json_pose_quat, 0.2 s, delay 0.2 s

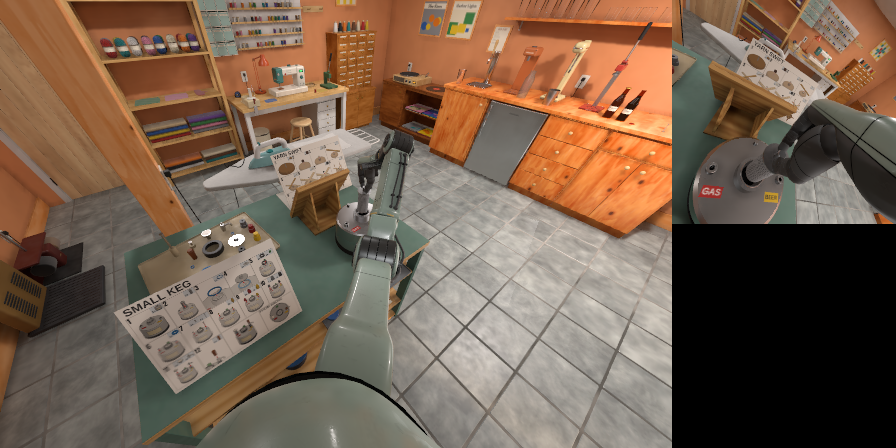R 821 -277 300, 4 1 -100, 99 16 4, 3, tips 20 41 148, 21 71 150, 8 54 75, -14 51 67. Base. Head -12 44. Camera 111 -17 819, 70 -14 -69, -20 -98 0
{"arm": {"position": [0.821, -0.277, 0.300], "rotation": [0.015, 0.648, 0.761, 0.017], "gripper": 0.003, "thumb": [0.020, 0.041, 0.148], "index": [0.021, 0.071, 0.150], "middle": [0.008, 0.054, 0.075], "ring": [-0.014, 0.051, 0.067]}, "base": [0.000, 0.000, 0.000], "head": [-0.201, 0.768]}

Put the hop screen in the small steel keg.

{"arm": {"position": [0.821, -0.277, 0.286], "gripper": 0.000, "thumb": [0.020, 0.048, 0.146], "index": [0.022, 0.064, 0.148]}}
